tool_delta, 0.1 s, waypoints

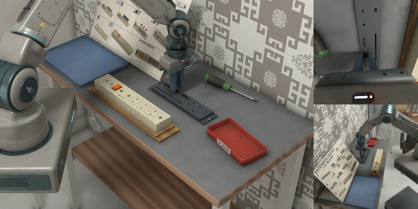R 51 915 1315, -1 100 1, -75 0 -66, 16. Base. Camera 951, -1 60 80, 100 1 0

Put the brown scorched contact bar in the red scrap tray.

R500500508500500498500 B500500500
